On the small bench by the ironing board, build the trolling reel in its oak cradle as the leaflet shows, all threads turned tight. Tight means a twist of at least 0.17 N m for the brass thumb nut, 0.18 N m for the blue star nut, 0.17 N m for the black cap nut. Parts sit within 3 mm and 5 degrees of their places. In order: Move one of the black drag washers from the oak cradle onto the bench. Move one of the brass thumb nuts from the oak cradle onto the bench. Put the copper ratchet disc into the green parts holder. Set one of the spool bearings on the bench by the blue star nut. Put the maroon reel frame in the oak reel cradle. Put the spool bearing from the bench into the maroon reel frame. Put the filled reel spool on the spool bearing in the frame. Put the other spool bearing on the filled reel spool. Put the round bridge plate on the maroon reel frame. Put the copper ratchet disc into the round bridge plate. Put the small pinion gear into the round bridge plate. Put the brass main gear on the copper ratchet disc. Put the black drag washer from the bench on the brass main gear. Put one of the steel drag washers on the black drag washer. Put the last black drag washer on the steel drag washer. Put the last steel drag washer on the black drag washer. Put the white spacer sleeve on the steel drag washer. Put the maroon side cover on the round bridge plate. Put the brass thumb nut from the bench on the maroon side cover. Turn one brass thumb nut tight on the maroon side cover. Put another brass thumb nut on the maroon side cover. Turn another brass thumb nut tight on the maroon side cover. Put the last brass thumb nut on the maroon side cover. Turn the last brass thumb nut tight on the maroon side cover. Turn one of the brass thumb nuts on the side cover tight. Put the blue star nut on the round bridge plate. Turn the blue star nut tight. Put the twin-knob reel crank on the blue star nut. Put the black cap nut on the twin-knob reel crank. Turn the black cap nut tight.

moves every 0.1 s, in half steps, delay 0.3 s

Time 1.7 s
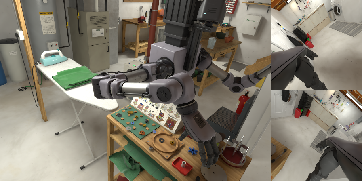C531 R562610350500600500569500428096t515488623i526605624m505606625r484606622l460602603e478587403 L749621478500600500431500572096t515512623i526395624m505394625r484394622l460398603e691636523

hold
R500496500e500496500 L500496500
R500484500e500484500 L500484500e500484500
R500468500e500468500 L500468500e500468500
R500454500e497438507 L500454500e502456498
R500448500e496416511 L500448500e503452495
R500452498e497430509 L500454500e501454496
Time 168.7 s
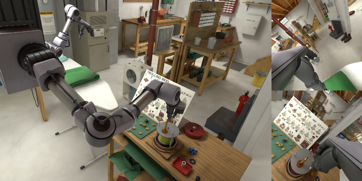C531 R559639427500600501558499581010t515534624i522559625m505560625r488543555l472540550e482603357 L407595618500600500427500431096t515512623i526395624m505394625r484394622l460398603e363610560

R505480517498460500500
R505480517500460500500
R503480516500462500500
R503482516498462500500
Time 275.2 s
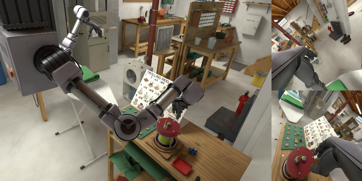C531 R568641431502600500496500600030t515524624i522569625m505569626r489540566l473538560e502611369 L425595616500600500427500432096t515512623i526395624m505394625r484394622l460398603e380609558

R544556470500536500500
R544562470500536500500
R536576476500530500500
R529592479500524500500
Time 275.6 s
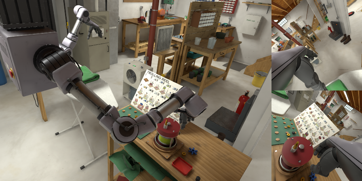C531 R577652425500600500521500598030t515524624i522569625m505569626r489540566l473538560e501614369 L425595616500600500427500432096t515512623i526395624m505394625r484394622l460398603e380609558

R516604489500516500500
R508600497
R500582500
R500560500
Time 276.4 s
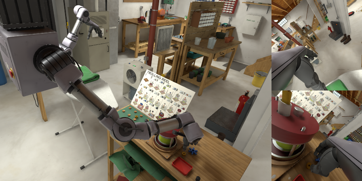C531 R585684419499600501544500590030t515524624i522569625m505569626r489540566l473538560e499623382 L425595616500600500427500432096t515512623i526395624m505394625r484394622l460398603e380609558

hold
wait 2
R500516500
R502532498498500498500
R500544500
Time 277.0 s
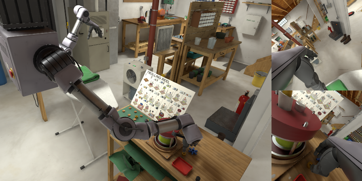C531 R585686419500600501544500590030t515524624i522569625m505569626r489540566l473538560e499624382 L425595616500600500427500432096t515512623i526395624m505394625r484394622l460398603e380609558

R502542498
R500536500
R500524500
R500512500
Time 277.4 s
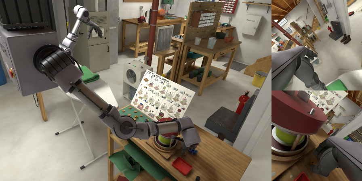C531 R585693419500600500544500590030t515524624i522569625m505569626r489540566l473538560e499624386 L425595616500600500427500432096t515512623i526395624m505394625r484394622l460398603e380609558

hold
hold
Rt500501500i500499500m500498500
Rt500504500i500495500m500494500
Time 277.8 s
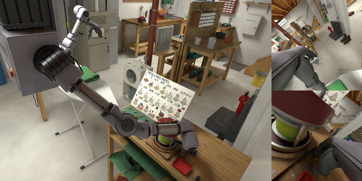C531 R585697419500600500544500590030t515524624i522569625m505569626r489540566l473538560e500624390 L425595616500600500427500432096t515512623i526395624m505394625r484394622l460398603e380609558

hold
Rt500504500i500495500m500494500
Rt500504500i500495500m500494500
Rt500504500i500495500m500494500
Rt500499500i500495500m500499499
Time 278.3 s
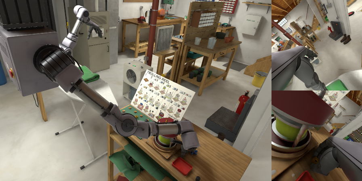C531 R585697419500600500544500590022t515527624i522565625m505564626r489540566l473538560e500624390 L425595616500600500427500432096t515512623i526395624m505394625r484394622l460398603e380609558

hold
Rt500509498i500497499m500495498r500500499l500500499
Rt501518495i500495498m500491497r500500497l500500497
Rt501515496i500497498m500493498
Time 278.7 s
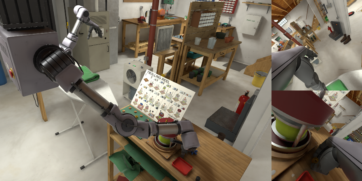C531 R585697419500600500544500590018t515527625i522560626m505561626r489540566l473538560e500624390 L425595616500600500427500432096t515512623i526395624m505394625r484394622l460398603e380609558

Rt502515496i500495498m500492497r500500497
Rt502515496i499493498m500491496r500500497l500500498
Rl500500498
Rr500500497l500500498
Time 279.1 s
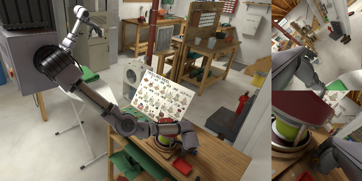C531 R585697419500600500544500590015t515530624i522560625m505560626r489540563l473538557e500624390 L425595616500600500427500432096t515512623i526395624m505394625r484394622l460398603e380609558

R500498500r500501497l500500498
R500480500
R502454500t501515496r500501498l500501498
R502424498
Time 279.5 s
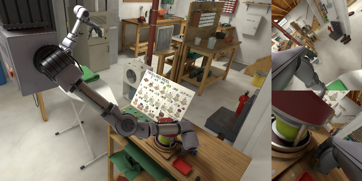C531 R585697419500600500544500590015t515530624i522560625m505560625r489540560l473538555e500624390 L425595616500600500427500432096t515512623i526395624m505394625r484394622l460398603e380609558

R500404498r500501498l500501498
R500392500t501517495i499493497m500490496
R498384502t502519494i499492497m500489495r500501499l500501499
R494384511500504500500t502521493i499491497m500488495r500501499l500501499
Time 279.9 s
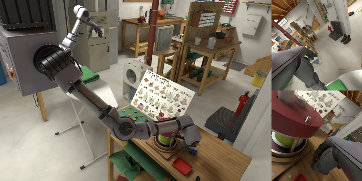C531 R586685419501600499545500590015t515530624i522560625m505560625r488541557l473539553e499624384 L425595616500600500427500432096t515512623i526395624m505394625r484394622l460398603e380609558

R486394527500510502500i499491497
R471420556500518502500
R459442580500528500500
R445474597500532500500
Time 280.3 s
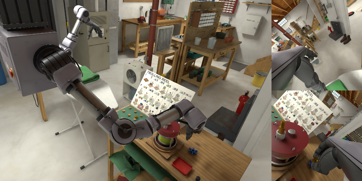C531 R585662420501600499546501589015t515530624i522559625m505560625r488543556l472540551e499618372 L425595616500600500427500432096t515512623i526395624m505394625r484394622l460398603e380609558

R447490596502534500500
R455496583502528500500
R470498560500520500500
R485498531500512500500
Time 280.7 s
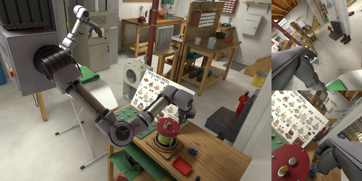C531 R575652437501600499563501578014t515530624i522559625m505560626r488543555l472540551e496622374 L425595616500600500427500432096t515512623i526395624m505394625r484394622l460398603e380609558

R494500511500504502500
hold
hold
hold
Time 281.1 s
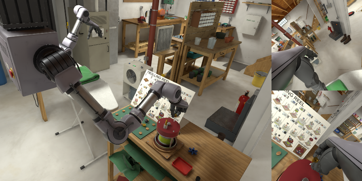C531 R570651448501600499573500569014t515530624i522559625m505560626r488543555l472540551e491632386 L425595616500600500427500432096t515512623i526395624m505394625r484394622l460398603e380609558

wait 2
R500512502499500496500
R498524502499500494500
R496530503
R500526502497500496500
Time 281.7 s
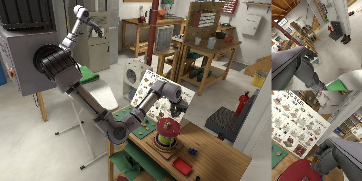C531 R570651447500600499572500569014t515530624i522559625m505560626r488543555l472540551e492632386 L425595616500600500427500432096t515512623i526395624m505394625r484394622l460398603e380609558

R502520502m500487494
R500516500
R500510498
hold
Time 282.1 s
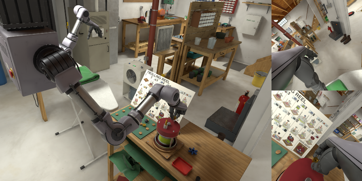C531 R570656448503600498572499569014t515530624i522559625m505560626r488543555l472540551e489635387 L425595616500600500427500432096t515512623i526395624m505394625r484394622l460398603e380609558

hold
hold
hold
hold
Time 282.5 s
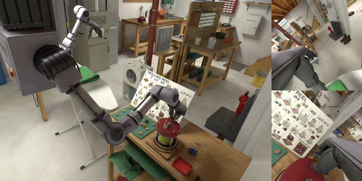C531 R570657448504600498572498569014t516530624i522560625m505559625r488543555l472540551e488635388 L425595616500600500427500432096t515512623i526395624m505394625r484394622l460398603e380609558

Rt501516495i499493497m500491496
Rt500505499i500498499m500497499
Rt500499500i500501500m500501500
hold
Rt500499500i500501500m500501500
Ri500501500m500501500
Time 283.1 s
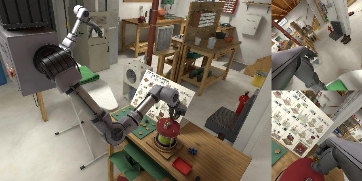C531 R570658448504600498572498569015t516529624i522560625m505559625r488543555l472540551e488636388 L425595616500600500427500432096t515512623i526395624m505394625r484394622l460398603e380610558

Rt500498500i500503500m500503500
Rt500497500i500504500m500504500
Ri500502500
Rt500499500i500502500r500499502l500499501
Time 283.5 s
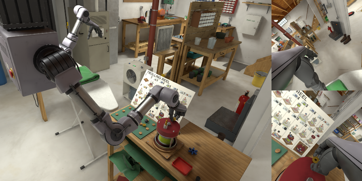C531 R570658448504600498572499569019t516527624i522562625m505561625r488543555l472540551e488636388 L425595616500600500427500432096t515512623i526395624m505394625r484394622l460398603e380609558

Rt500501500i500502500m500502500r500499505l500499504
Rt499502500r500498508l501498505
Rr500498507l500498505
Rr500499505l500499505
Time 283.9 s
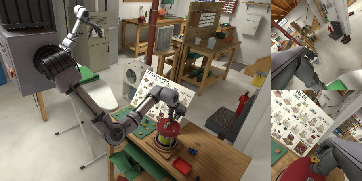C531 R570659448504600498572499569025t516525624i522565625m505565625r488543556l472540551e488636388 L425595616500600500427500432096t515512623i526395624m505394625r484394622l460398603e380609558

hold
Rr500500502
R500500500502500502500
R500498500503500504500t500502500i500499500m500498500
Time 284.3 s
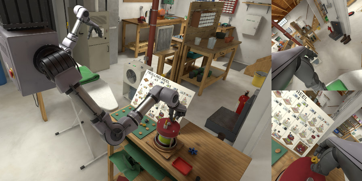C531 R570658448504600498572499569025t515527624i522567625m505567625r489540564l473537557e488636388 L425595616500600500427500432096t515512623i526395624m505394625r484394622l460398603e380609558

R500498498503500504500i500499500m500499500
R500498498503500504500t501508498i500497499m500497499r500500499
R500500498501500504500t500501500i500499500m500499500r500500501
R500500500500500502500t500498500i500501500m500502500r500500501
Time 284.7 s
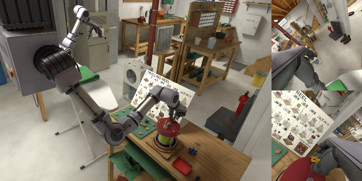C531 R570658448502600499572499569024t515527624i522567625m505566625r489540566l473538559e488635387 L425595616500600500427500432096t515512623i526395624m505394625r484394622l460398603e380609558

Rt500496501r500500501
Rm500502500
Rt500499500
Rt500503500i500499500m500498500
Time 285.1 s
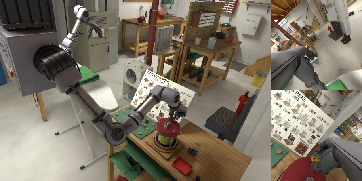C531 R570658448500600500572500569021t515529624i522566625m505565625r489540566l473538559e489635387 L425595616500600500427500432096t515512623i526395624m505394625r484394622l460398603e380609558

Rt500502499i500501500m500500501
Rt500508498i500497499m500497499r500500499
Rt500501500i500499500m500499500
Ri500501500
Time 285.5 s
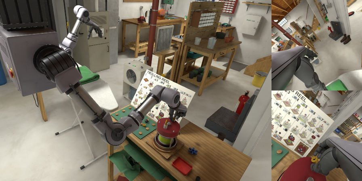C531 R570658448500600500572500569023t515528625i522566625m505566625r489540567l473538559e489635387 L425595616500600500427500432096t515512623i526395624m505394625r484394622l460398603e380609558

Rt501507498i500496499m500496499r500500499l500500499
Rt502518494i499491497m500491496r500500497l500500497
Rt502520493i499489497m500490496
Rt501511497i499493499m500494498r500500497
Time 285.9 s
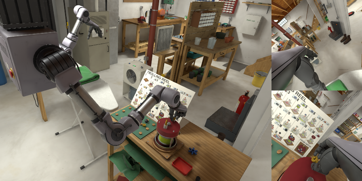C531 R570658448500600500572500569021t515530624i522566625m505565625r489540566l473538559e489635387 L425595616500600500427500432096t515512623i526395624m505394625r484394622l460398603e380609558

Rt501509498m500495499r500500497l500500498
Rt501507498i500496499m500497499r500500498
Rt500503499i500498499m500499499r500500501l500500499
Rt500501499i500500499m500500499l500500501
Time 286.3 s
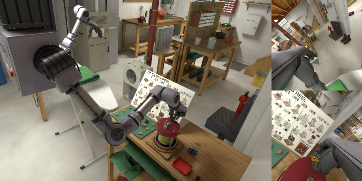C531 R570658448500600500572500569016t515533623i522565625m505562625r489540562l473538556e489635387 L425595616500600500427500432096t515512623i526395624m505394625r484394622l460398603e380609558

Rt500500499i500501500m500501500
Ri500501500
Rt500501500
Rt500499501r500500503l500500503
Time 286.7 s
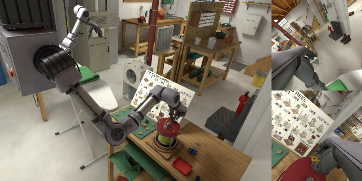C531 R570658448500600500572500569018t515531623i522566625m505563624r489540563l473538556e489635387 L425595616500600500427500432096t515512623i526395624m505394625r484394622l460398603e380609558

Rt501506499i500497499m500497499r500500502l500500502
Rt501509498i500495499m500495498r500501498l500501499
Rr500500497l500500498
Rt501509497i500495499r500500497l500500498
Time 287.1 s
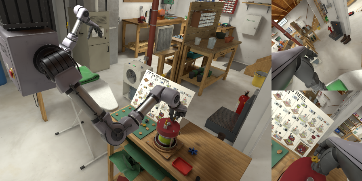C531 R570658448500600500572500569020t515530624i522567625m505564625r489540564l473538558e489635387 L425595616500600500427500432096t515512623i526395624m505394625r484394622l460398603e380609558

Rt501510497i500494499m500495498r500500497l500500498
Rt501508498i500496499m500496499
Rt500502500i500498500m500499500r500500501l500501500
Rt500499500i500501500m500501500l500500501
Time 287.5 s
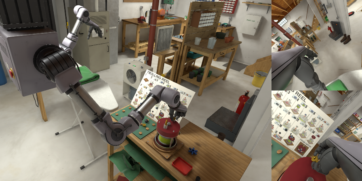C531 R570658448500600500572500569017t515533623i522566625m505563624r489540562l473538556e489635387 L425595616500600500427500432096t515512623i526395624m505394625r484394622l460398603e380609558

Rt500499500
Rr500500505l500499504
Rt500505500i500497500m500498500r500500503l500499503
Rt501509498i500495499m500495499r500500499l500501500
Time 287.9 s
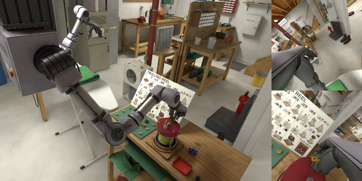C531 R570658448500600500572500569019t515531624i522566625m505564625r489540562l473538556e489635387 L425595616500600500427500432096t515512623i526395624m505394625r484394622l460398603e380609558

Rt501510498l500500497
Rt501510497i500495499m500495498
Rt501510497i500494499m500495498r500500497l500500498
Rt501507498i500496499m500496499
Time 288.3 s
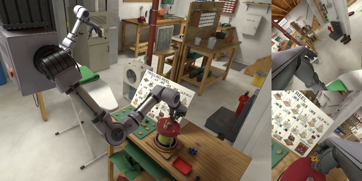C531 R570658448500600500572500569017t515532624i522566625m505563625r489540563l473538557e489635387 L425595616500600500427500432096t515512623i526395624m505394625r484394622l460398603e380609558

Rt500502500i500499500m500499500r500501500
Rt500499500i500501500m500501500r500500502l500500501
hold
Rt500499500i500501500m500501500
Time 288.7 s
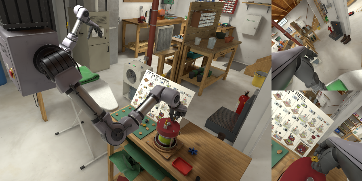C531 R570658448500600500572500569017t515532624i522566625m505563625r489540560l473538555e489635387 L425595616500600500427500432096t515512623i526395624m505394625r484394622l460398603e380609558

Ri500501500m500501500
Rm500501500
hold
Ri500498500m500499500r500500504l500499504
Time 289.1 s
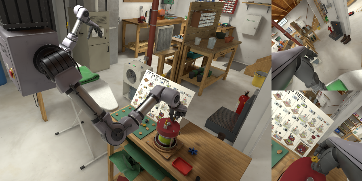C531 R570658448500600500572500569020t515531624i522567625m505564625r489540562l473538556e489635387 L425595616500600500427500432096t515512623i526395624m505394625r484394622l460398603e380609558

Ri500499500m500501500
Rt501507498i500497499m500498499r500500502l500500502
Rt501513496i500494498m500495498r500500497l500500498
Rt501516495i499492498m500493498r500500497
